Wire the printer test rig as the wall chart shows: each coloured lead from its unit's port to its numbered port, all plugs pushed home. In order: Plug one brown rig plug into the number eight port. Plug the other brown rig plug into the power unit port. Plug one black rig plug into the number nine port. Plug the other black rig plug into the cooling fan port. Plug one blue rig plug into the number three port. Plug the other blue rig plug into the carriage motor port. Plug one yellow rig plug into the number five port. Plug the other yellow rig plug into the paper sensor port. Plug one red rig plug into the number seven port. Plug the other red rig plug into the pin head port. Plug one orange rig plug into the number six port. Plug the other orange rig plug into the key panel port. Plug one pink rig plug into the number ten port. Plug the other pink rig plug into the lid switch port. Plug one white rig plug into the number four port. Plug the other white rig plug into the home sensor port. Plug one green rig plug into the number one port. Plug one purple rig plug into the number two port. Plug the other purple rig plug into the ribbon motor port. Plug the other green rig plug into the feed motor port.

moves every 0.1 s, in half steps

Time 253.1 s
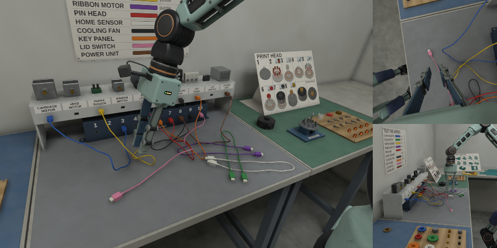C529 R476581365475595482444501583026e558466345

R450542452501476499500
R467540468500486500500
R480536481
R491524495501498501500
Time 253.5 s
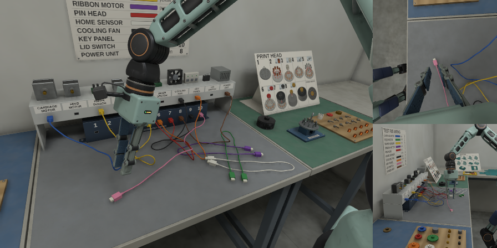C529 R467590357478595479434501575026e549471349

R499510499
hold
hold
hold
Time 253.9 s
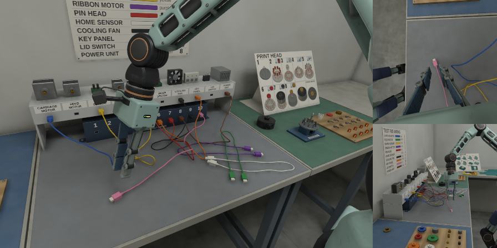C529 R467591357478595480433500574026e549471349

hold
R496512496
R491528495499498501500
R489546492499494501500
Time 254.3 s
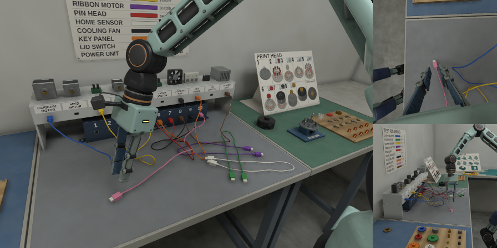C529 R466596356477595479432500574026e548473351

R490556493499494501500
R490556493
R496548496
R497536497
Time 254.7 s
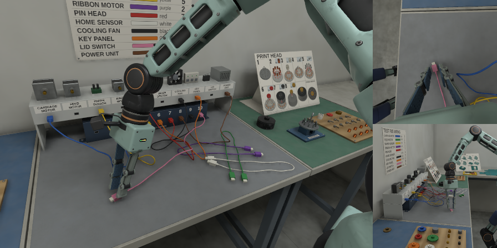C529 R464607355477595478431500572026e543480355

R500524500
R500512500
hold
hold
hold
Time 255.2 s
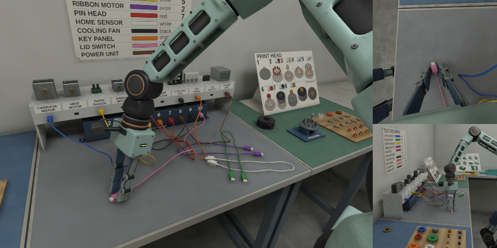C529 R464609355477595478431500572026e542482356

hold
R500500500500500500474
hold
hold
hold
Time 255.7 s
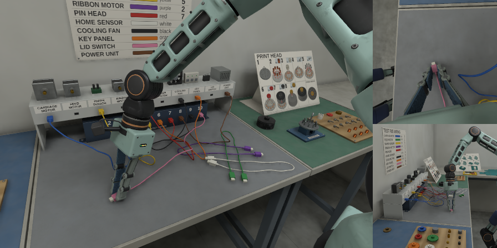C529 R464609355477595478431500572015e542482356

hold
hold
R500490500
R501470501
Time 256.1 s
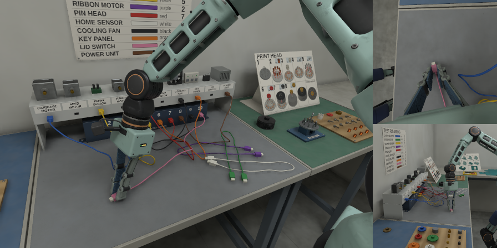C529 R464609355477595478431500572015e542482356

R507446507499504499500
R516426518499514499500
R530416535500526500500
R543418550499538501500
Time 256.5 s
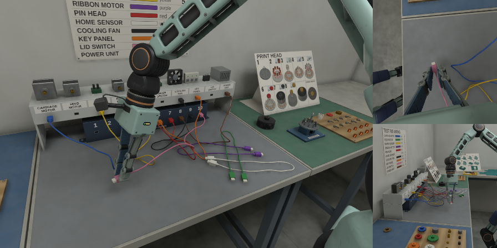C529 R468594359475595481439500579015e549472350

R554428565499544501500
R561440575497544500500
R564448581499544499500
R565456585500544500500
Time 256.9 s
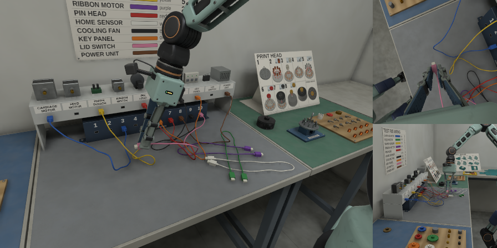C529 R481580374470595489468501595015e561462342

R568464588500544500500
R570472589500542500500
R568476591500540500500
R568480591501540499500e523502500
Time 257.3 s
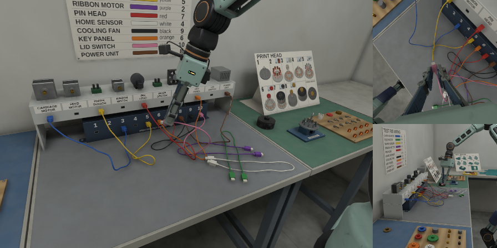C529 R496573394468595499500501600015e568460338

R568484593501542499500
R568488593500542500500
R568492593500540500500
R567496595503542500500
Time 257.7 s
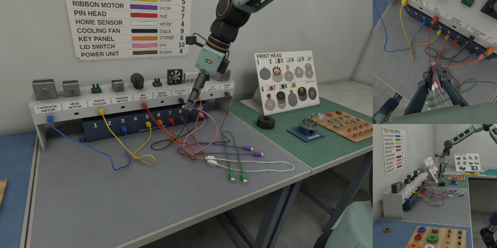C529 R511570414469595509531502595015e571462341

R566500596503542500500
R564504595501542499500
R564508595501544499500
R560512594501544499500
